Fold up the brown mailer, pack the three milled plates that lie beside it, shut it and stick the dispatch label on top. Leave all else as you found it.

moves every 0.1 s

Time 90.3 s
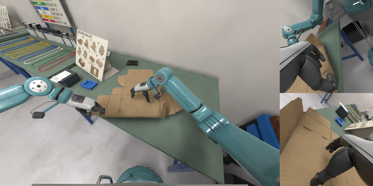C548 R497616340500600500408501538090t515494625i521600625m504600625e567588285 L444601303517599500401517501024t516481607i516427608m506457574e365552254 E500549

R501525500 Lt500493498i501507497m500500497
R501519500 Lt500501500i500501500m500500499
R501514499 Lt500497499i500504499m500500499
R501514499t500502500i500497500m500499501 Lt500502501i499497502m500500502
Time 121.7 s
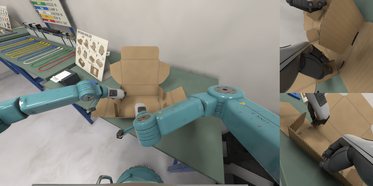C548 R495611307499599514495486599000t516539624i522552625m505553626e567565299 L465613345500578562400501498000t515460624i521449624m503448626e383562278 E500549

hold
hold
hold
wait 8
R501503501
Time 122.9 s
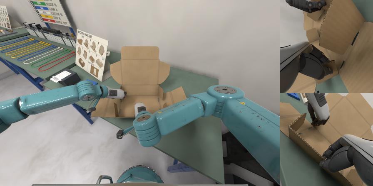C548 R495611307499599514494486599000t515540624i521552625m504552625e566565299 L465613345500579562400501498000t515460624i521449624m503448626e383562278 E500549

R501504503
R501503506497500500500
R501502509495500500500 Lt513464479m502515491
R501502511494500500500
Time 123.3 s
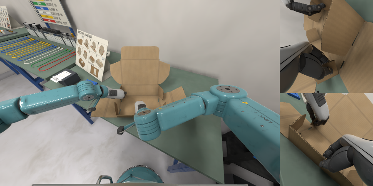C548 R495610310499599510494490599000t515540624i521552624m504551625e568564299 L465613345500578562400501498000t515460624i521449624m503448626e383562278 E500549

R501502511494500499500 L499505499500500500500
R501502511494501499500 L499507498503499500500
R501502511495501499500 L499510496506499501500
R501502511495500500500 L499511495507500501500
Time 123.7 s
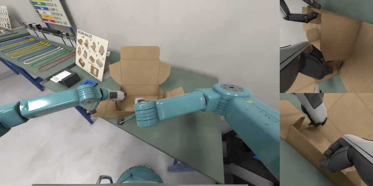C548 R495610313500600502494498600000t515540624i521552624m504551625e569563299 L465614344499574567400500498000t515460624i521449624m503448625e382564277 E500549

R501501510496500500500 L499512496506500500500
L499512496506499500500
R500502504499500500500 L498512496507499500500
L498513496507499500500
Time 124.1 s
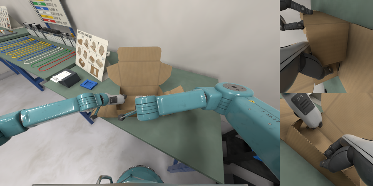C548 R495609315500600499494501600000t515540624i521552624m504552625e570562299 L465616343500566575400501499000t515460624i521449624m503449625e381570272 E500549

L498512497505499500500
hold
L498507500
Rt504534482m501486492
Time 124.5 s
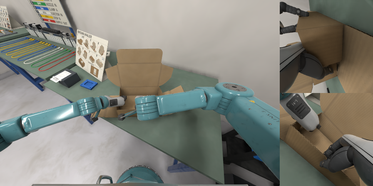C548 R495609315500600499494501600000t515540624i521552624m504552625e570562299 L465617342499562578400501498000t516460624i521449624m503449625e381573269 E500549

hold
L498506500499500501500
L498508500500500501500
L498511499502499500500
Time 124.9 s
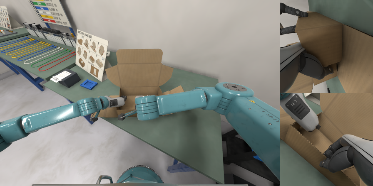C548 R495609315500600499494501600000t515540624i521552624m507551625e570562299 L465617342499561579400500499000t516460624i521449624m503449625e381573269 E500549

L498512499
Lt504464480m502513493
hold
hold
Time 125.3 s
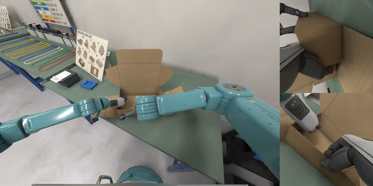C548 R495609315500600499494501600000t515540624i521552624m507551625e570562299 L465617342499561579400501498000t514460624i521449624m502449625e381574269 E500549

Rt504530485i499483491 L498511500498500500500
Rt501513495i499493497m499495497 L498510500496500500500
Rt500499500i501500500m500501500
R499499501t500499500i501501500
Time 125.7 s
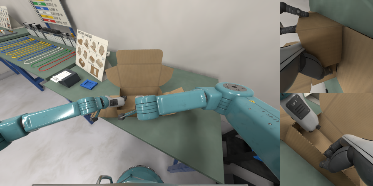C548 R495609315500600499494501600000t515538624i521553625m507553625e570562299 L466618342500564577400501499000t513460624i521449624m502449625e381572270 E500549

R499487501t500499500i500502500m501502500e498490503
R500473501t500499500i500502500m501502500
R504464502501498500500t500497500i500505500m501505500
R509465502502495500500t500491500i500511501m500510500
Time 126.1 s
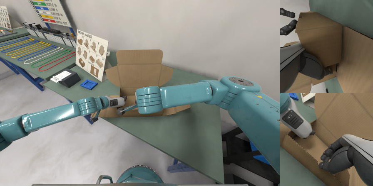C548 R496598315499600500492500600006t515535624i521557624m508557625e571557301 L466618342500564577400501499000t513460624i521449624m502449625e381573270 E500549

R517474504503490500500t500486500i500516501m499513500
R524483505505485500500t500483500i500519501m498516500
R528488506506483501500t500482500i500519500m498515500
R529491506506483501500i500512500m497514500e550489479
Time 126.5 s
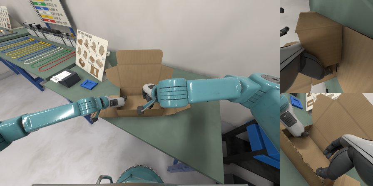C548 R506590318498600508471492595047t515516624i521579626m506576625e585551297 L465618342500564577400501499000t513460624i521449624m502449625e381573269 E500549

R529492506506483501500
R529491506506482501500
R529491506505482501500
R528491506505483501500
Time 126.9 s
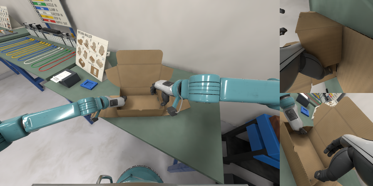C548 R519587320493599515447484583056t515511624i521582626m504583625e606548285 L465618342500564577400501499000t513460624i521449624m502449625e381573270 E500549

R528491506506483501500
R529492506506483501500
R531494507505483501500
R532496509504482501500
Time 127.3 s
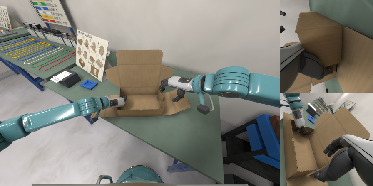C548 R531583323488597521429477566056t515511624i521582626m504583625e620544269 L465618342500564577400501499000t513460624i521449624m502449625e381573270 E500549

R533499510504482501500
R535501512504482500500
R537504514503482500500
R538506515502482500500
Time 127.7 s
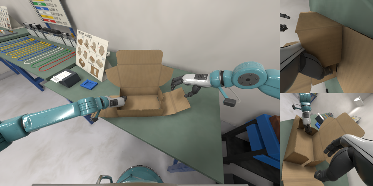C548 R546584328481596522414473544056t515511624i521582626m504583625e626542257 L466618342500564577400501499000t513460624i521449624m502449625e381573270 E500549

R538507514503481499500
R538507514503481499500
R538506514502481500500
R538506514502481500500
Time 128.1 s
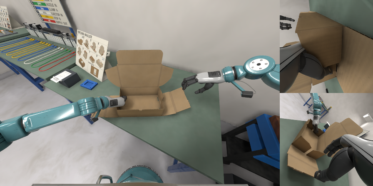C548 R563586333476595519406472518056t515511624i521582626m504583625e626544257 L465618342500564577400501499000t513460624i521449624m502449625e381573270 E500549

R538507515503481499500e492503518
R535507514503482499500
R521504509501489499500
R507502503500496499500
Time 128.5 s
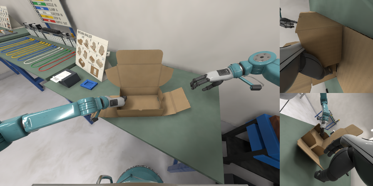C548 R574588337472594517404472499056t515511624i521582626m504583625e622546264 L466618342500564577400501499000t513460624i521448624m502449625e381573269 E500549

hold
hold
hold
hold
R505518502504501497500
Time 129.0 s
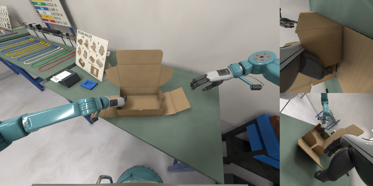C548 R575588337473595517404473498056t515511624i521582626m504583625e622546264 L466618342500564577400501499000t513460624i521448624m502449625e381573270 E500549

R510536504508502495500
R509544503507501495500
R504544502505501497500
R494541501503501501500
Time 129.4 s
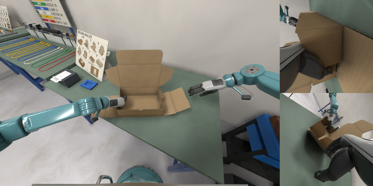C548 R578605339479594526402478497056t515511624i521582626m504583625e623551262 L466618342500564577400501499000t513460624i521448624m502449625e381573270 E500549

R486534500501500504500e495513505
R474517500500500509500e494512508
R465501500499500514500e495510505
R466490500499500517500e496511502
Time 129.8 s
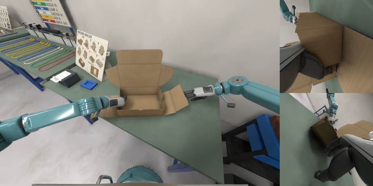C548 R567613338467590527406466498056t515511624i521582626m504582625e620556264 L465618342500564577400501499000t513460624i521448624m502449625e381573269 E500549

R474484500500500518500e496515499
R476481500500500517500e495519498
R473480500499500516500e494519498
R468480500499500513500e493519499
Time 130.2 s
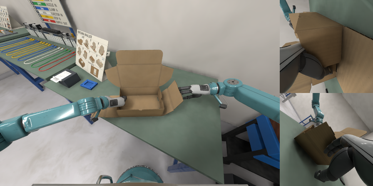C548 R555605338445580526417444498056t515511624i521582626m504582625e618563263 L465618342500564577400501499000t513460624i521448624m502449625e381573270 E500549

R464482500500500509500e492520500
R463488500500500506500e491518502
R464494500500500504500
R466500499 L498509501499499501500
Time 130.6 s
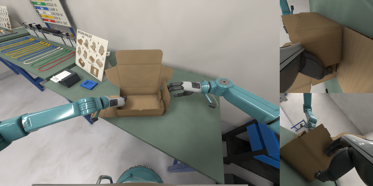C548 R540598338438574526423436498056t515511624i521581626m504582625e615569264 L466618341500564577400501499000t513460624i521448624m502449625e381572269 E500549

R468505499
R472509500
R476512500i500502500
R481514500i500504500
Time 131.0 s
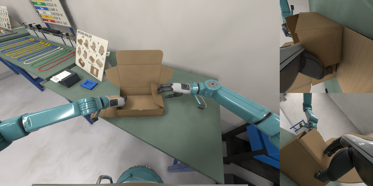C548 R528601337437573526424435498055t515511624i521580625m504582625e611573267 L465618342499564577400501498000t513460624i521448624m502449625e381573270 E500549

R485514500
R491509501
Ri501501500
hold
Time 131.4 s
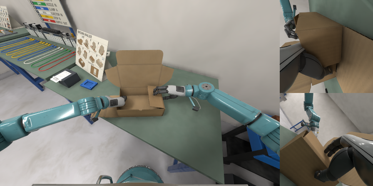C548 R524604337437573526424435498057t515511624i521584625m504582625e608576268 L465618342499564577400501498000t513460624i521448624m502449625e381573270 E500549

Ri501500500
Ri501499500
R499503501500500496500t501505500i500495500m500495500
R499506501501500489500e505484507
R498507501501500483500t501500500m500495500e506477510
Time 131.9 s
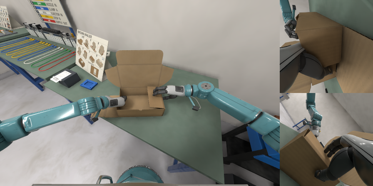C548 R524605337442577526420441498052t515514624i521583625m504580625e609573269 L465618342499564577400501498000t513460624i521448624m502449625e381573270 E500549

R498507501501501482500t500506500i500496500m500498499e505477511
R498506500501501482500
R499506501502500482500t500507500i500496500m500498500
R499506501502500482500t500505499i500495500m500497500
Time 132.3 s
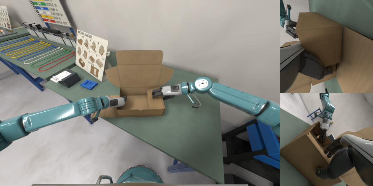C548 R524608337465589529407464497045t515519624i521580625m504578625e610564275 L466618342499564577400501498000t513460624i521448624m502449625e381573270 E500549

R499506501501500482500t500504499i500495500m500497500
R500506500503501482500t500504500i500495500m500497500
R500506500505501482500t500503500m500497500
R501506500508501485500t500503500i500496500m500497500
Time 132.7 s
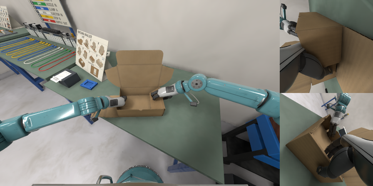C548 R525610337489594534401489497036t515524624i521576625m504574625e609556280 L466618342499564577400501498000t513460624i521448624m502449625e381573270 E500549

R502506500510501489500t500503500i500495500m500497500
R503505499511501494500t500503500m500497500
R502503500508500498500t500503500i500495500m500497500
Rt500503499i500495499m500497499
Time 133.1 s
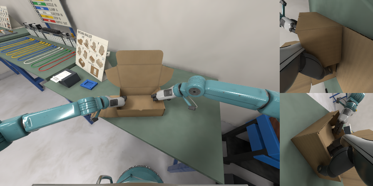C548 R526612337498589546400499498030t515527624i521574626m504570625e609555279 L466618342499564577400501498000t513460624i521448624m502449625e381573270 E500549

Rt500503499i500494499m500497499
R500501501m500497500 L500501501500500500500
hold
hold
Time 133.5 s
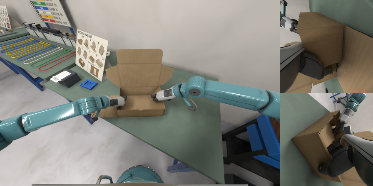C548 R526612337498588547400500497026t515529623i521572625m504568625e610555279 L466617341499564577400501498000t514460624i521448624m502449625e381572270 E500549

Rt500504500i500495500
Rt500505499i500495499m500498499
Rt500506499i500494499m500497499
Rt501507498i500493498m500496499
